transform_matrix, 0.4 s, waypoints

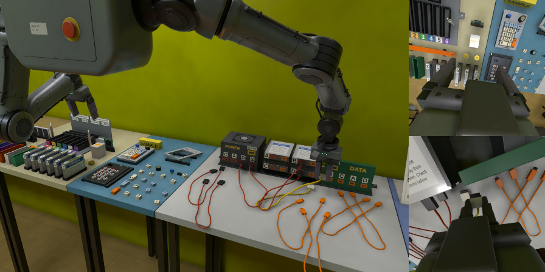R 466 -585 70, 14 -3 -99, -15 -99 0, 25. L 304 350 223, 26 0 -97, 0 -100 0, 94. Base. Camera -579 -568 593, 85 37 -36, 40 -92 1
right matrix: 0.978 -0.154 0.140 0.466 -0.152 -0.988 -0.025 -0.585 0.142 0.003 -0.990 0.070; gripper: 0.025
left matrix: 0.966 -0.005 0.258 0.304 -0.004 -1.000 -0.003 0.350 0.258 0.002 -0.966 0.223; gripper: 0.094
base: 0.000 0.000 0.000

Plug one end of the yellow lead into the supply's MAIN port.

right matrix: 0.979 -0.153 0.137 0.468 -0.152 -0.988 -0.022 -0.534 0.139 0.001 -0.990 0.112; gripper: 0.000
left matrix: 0.966 -0.006 0.257 0.305 -0.005 -1.000 -0.005 0.350 0.257 0.003 -0.966 0.223
